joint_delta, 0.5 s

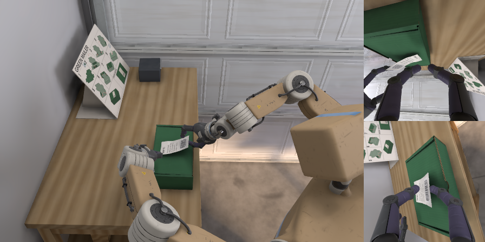R joints 126 -6 -111 83 -68 -10 -14, 559 -34 952, 70 1 -71, -69 -24 -68, 20, tips 0 -19 146, 0 18 147. L joints 121 27 -123 75 -21 28 13, 605 112 962, 38 -64 -67, 86 52 0, 14, tips 0 16 146, 0 -15 147. Torso joints 365. Base. Camera 3 631 1825, 49 -56 -67, -75 -66 1

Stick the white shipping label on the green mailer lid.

R482463467513499430518499t500500500i500500499 L464399550542444283653501t500500500i500500499 B500500500
